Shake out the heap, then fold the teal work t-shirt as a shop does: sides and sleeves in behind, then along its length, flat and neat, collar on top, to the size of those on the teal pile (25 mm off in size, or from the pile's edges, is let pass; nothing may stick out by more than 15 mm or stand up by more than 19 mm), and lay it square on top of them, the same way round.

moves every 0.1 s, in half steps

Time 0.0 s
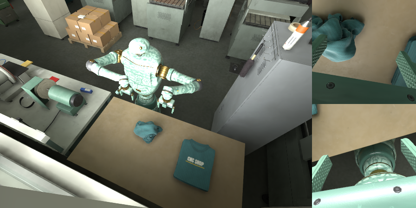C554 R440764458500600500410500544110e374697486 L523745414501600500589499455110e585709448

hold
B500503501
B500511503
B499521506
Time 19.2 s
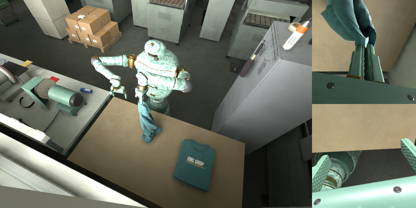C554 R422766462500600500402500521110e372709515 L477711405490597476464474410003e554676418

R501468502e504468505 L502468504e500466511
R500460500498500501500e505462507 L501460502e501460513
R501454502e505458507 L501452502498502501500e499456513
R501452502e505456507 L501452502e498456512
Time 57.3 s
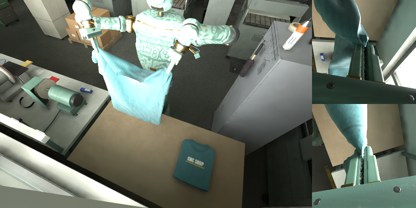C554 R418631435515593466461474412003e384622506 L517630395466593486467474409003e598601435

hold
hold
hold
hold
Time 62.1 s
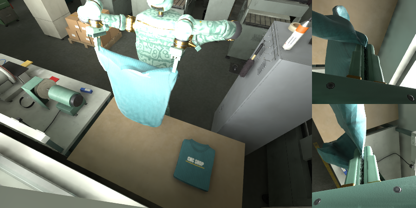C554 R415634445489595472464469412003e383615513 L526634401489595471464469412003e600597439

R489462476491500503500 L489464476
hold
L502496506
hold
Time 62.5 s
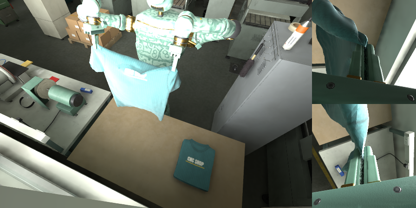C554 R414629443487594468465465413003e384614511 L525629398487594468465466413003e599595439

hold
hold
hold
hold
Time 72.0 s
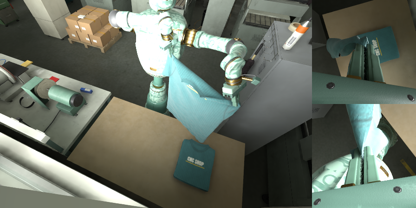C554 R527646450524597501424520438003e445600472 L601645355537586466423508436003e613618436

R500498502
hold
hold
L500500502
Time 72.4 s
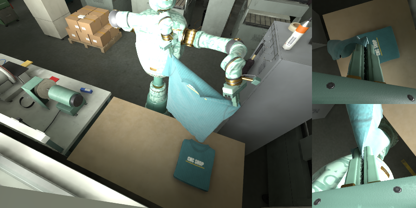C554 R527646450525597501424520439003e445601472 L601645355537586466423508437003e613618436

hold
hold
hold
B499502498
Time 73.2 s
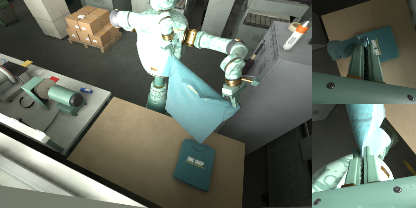C554 R528646450525597501423520440003e447601474 L600645354537586465422508438003e614618434

B494514482
B493515480
B492518477
B491520474
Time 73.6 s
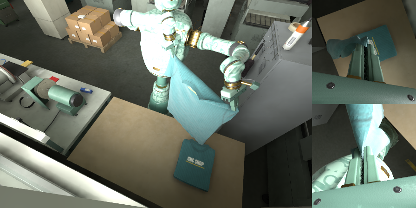C554 R531646449525597499419520445003e452601478 L596645348534586463418508444003e616618428

B490522471
B489524469
B488526466
B488528465
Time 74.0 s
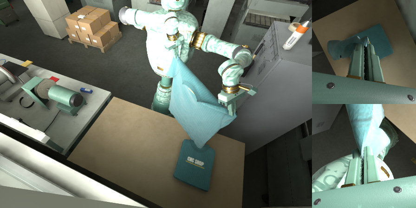C554 R536646447525597497414520453003e459601484 L591645341531586460413508452003e618618418

B487530463
B486531460
B486531459
B486533458
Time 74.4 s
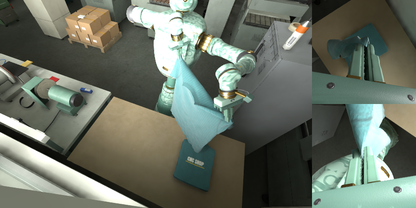C554 R542646445524597494409520464003e470601491 L584645333526586456408508462003e619618406

B485534456
B485535456
B485536455
B485536454
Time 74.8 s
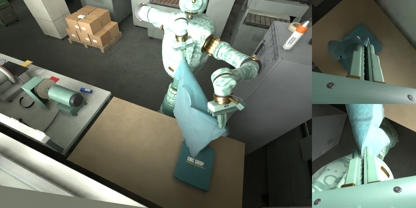C554 R548646441523597491405520477003e482601496 L574645324519586453403508475003e619618393

B484536454
B484536453
B485536453
B485537454
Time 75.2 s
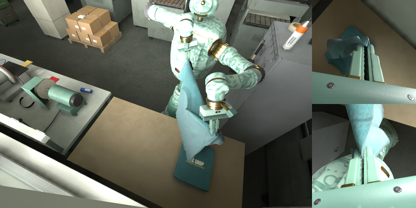C554 R553646437522597487403520491003e496601500 L562645317512586451401508489003e617618378

B485536455
B485535455
B485534457
B485533458
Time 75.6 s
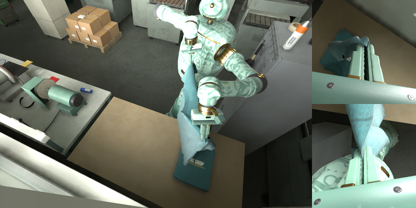C554 R558646431520597485402520504003e511601502 L551645312506586450400508503003e613618365

B486532459
B486531460
B487529462
B488529463
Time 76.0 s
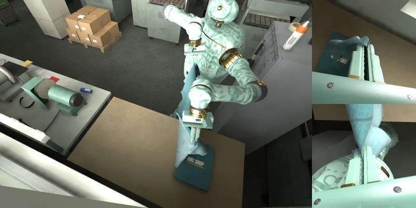C554 R562646426518597482403520516003e523601503 L540645308499586449402508515003e608618353

B489527466
B489524469
B489522471
B490521473
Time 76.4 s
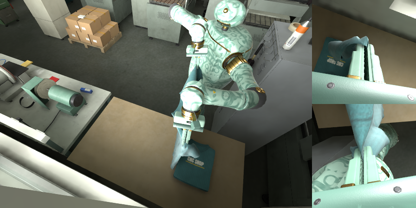C554 R564646422516597481405520525003e533601502 L531645307495586450404508525003e603618345

B492519476
B493517479
B494514482
B494512485
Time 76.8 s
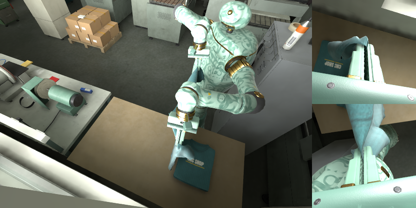C554 R565646419514597480407520532003e540601500 L525645306491586450405508531003e599618339

B495509488
B497506491
B498505494
hold
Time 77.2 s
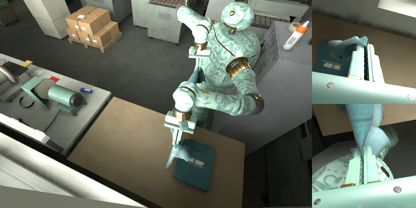C554 R566646418514597479408520534003e543601500 L522645306490586450406508534003e598618337

hold
hold
hold
hold
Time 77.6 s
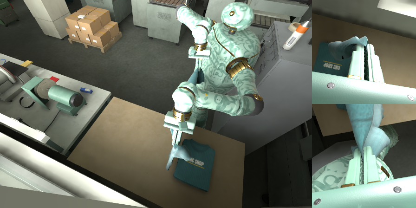C554 R566646417514597479408520534003e543601500 L522645306490586450406508534003e598618337

hold
hold
hold
hold
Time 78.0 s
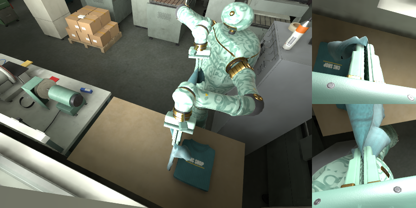C554 R566646417514597479408520534003e543601500 L522645306490586450406508534003e598618337

hold
hold
hold
hold
hold
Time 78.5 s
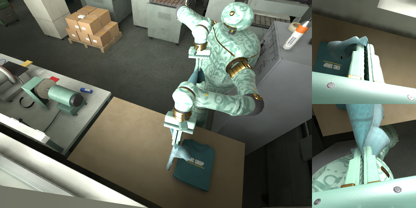C554 R566646417514597479408520534003e543601500 L522645306490586450406508534003e598618337

hold
hold
hold
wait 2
R503504500 L503504500
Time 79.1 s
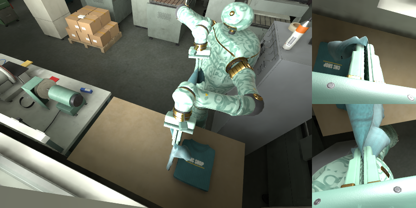C554 R566646417514597479408520534003e543601500 L522645306490586450406508534003e598618337

R508512500 L506510500
R514522497 L510520498
R517530497 L514532497
R514538497 L514540497500502500500
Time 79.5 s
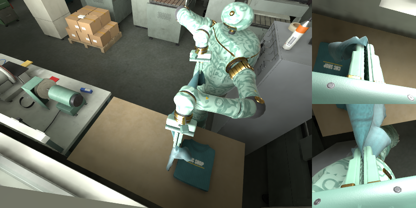C554 R569651417514597479408520534003e542602498 L524651305489586450406508534003e600621335

R511544497501502499500 L510544498
R507546501 L503544500
R500546503 L497544503
R490544507 L489544506
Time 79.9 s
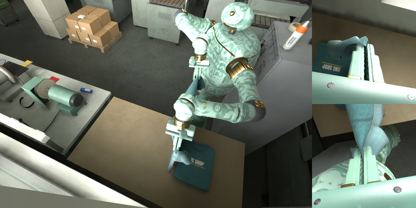C554 R569662416514597480409521535003e540607497 L524661305489586451407508535003e602625334

R483542509 L483544509
R478542512 L479542511
R475542512 L475540512
R475542512 L475540512
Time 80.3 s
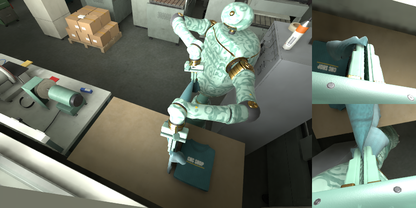C554 R564671418514597480409521535003e537614499 L519671308489586451407508535003e599627334

R478542512 L476540511
R479542511 L479540508
R479542511 L480542509
R478540512 L479540511
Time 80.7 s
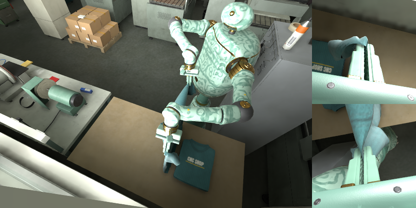C554 R559681421514597479409521535003e534620502 L514681309489586451407508535003e594630336

R478540512 L476540511e473504511
R476542511 L476540511
R476542511 L479538511
R478542512 L479540511
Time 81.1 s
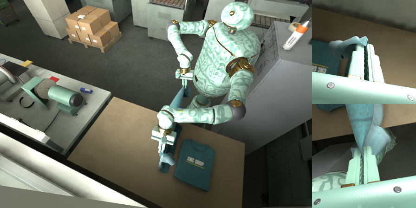C554 R554690423514597480409521535003e531627504 L509690312489586451407508535003e588632338

R478538512 L476540511
R475540512 L476540511
R475540512 L476538511
R478536512 L476534511
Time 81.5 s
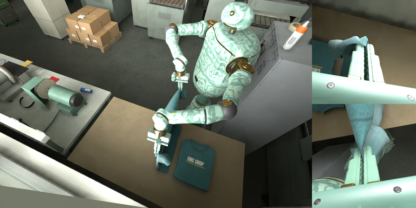C554 R548699425515597479409521535003e530633507 L503699314489587451407508535003e581635342

R482528510 L480528509
R486520506 L489520506
R493512504 L493512504
R499504501
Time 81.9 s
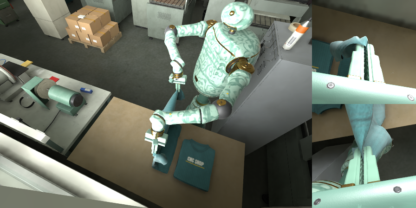C554 R545704426514597479409521535003e529637508 L500703315489586451407508535003e578638344

R501500501
hold
hold
hold
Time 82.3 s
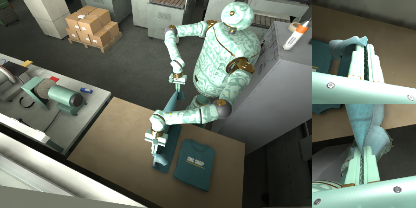C554 R545704426514597479409521535003e529637509 L500703315489586451407508535003e577638344

hold
hold
R501498501 L501498501
hold
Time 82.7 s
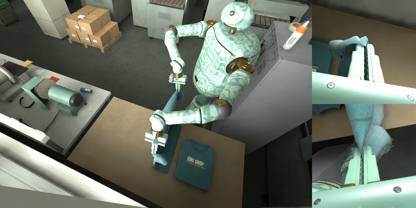C554 R545703426514597479409521535003e529637509 L500703315489586451407508535003e577638344

hold
hold
hold
hold
hold
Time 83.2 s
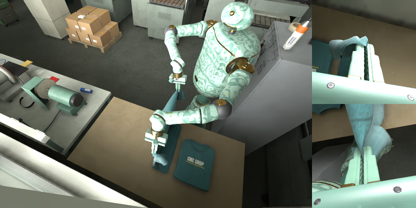C554 R545703426514597479409521535003e529637509 L500703315489586451407508535003e577638344

hold
hold
hold
hold
B502499500
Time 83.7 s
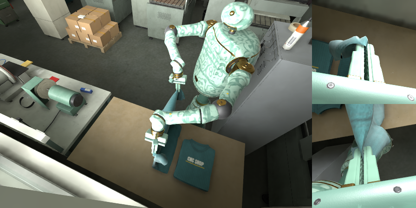C554 R545703426514597479409521535003e529637509 L500703315489586451407508535003e577638344

B505498500
B508496500
B511494499
L497500503 B514493499
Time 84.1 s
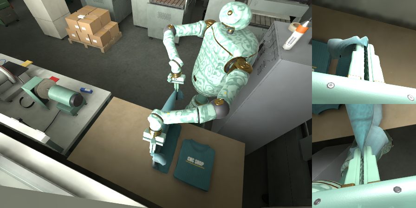C554 R542703427514597479409521535003e526637510 L497703316489587451407508535003e574638345

B517491499
B520490500
B522489500
B524488499
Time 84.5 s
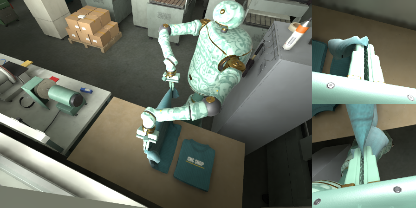C554 R533703430514597479409521535003e517637513 L488703320489586451407508536003e564638349

B525487499
B525487499
B526487499
B526487499
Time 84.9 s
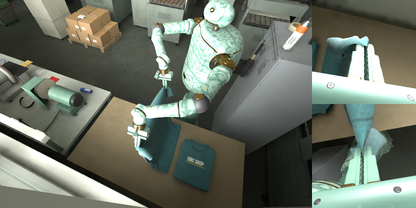C554 R522703434514597479409521536003e505637517 L477703324489586451407508536003e552638353

B524487499
B523488499
R503498503 B522489499
B520490499
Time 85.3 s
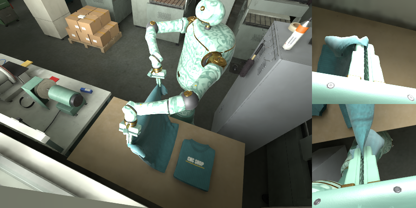C554 R510703439514597479409521536003e494637521 L464703328488586451407508536003e541638357

B517491499
B514492500
B511494500
B507497500
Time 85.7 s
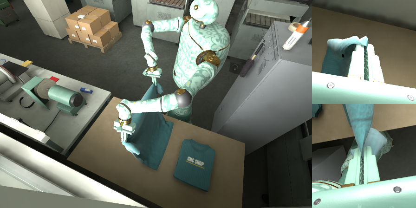C554 R503704442514597479409521536003e487637524 L456703331488586451407508536003e534638359

B504498500
hold
hold
hold
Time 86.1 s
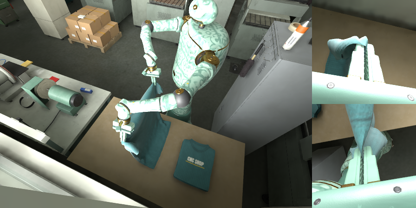C554 R502703442514597479409521536003e486637524 L456703331488586451407508536003e533638359

hold
hold
hold
hold
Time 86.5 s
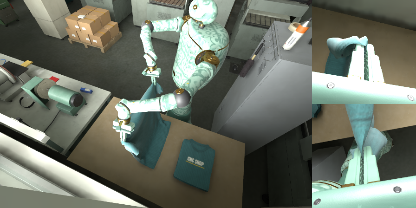C554 R502703442514597479409521536003e486637524 L456703331488586451407508536003e533638360

hold
hold
hold
hold
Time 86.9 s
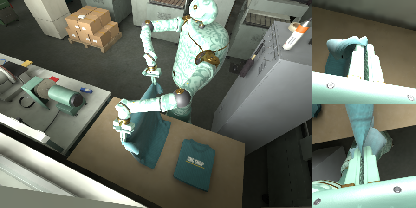C554 R502703442514597479409521536003e486637524 L456703331488586451407508536003e533638359

hold
hold
hold
hold
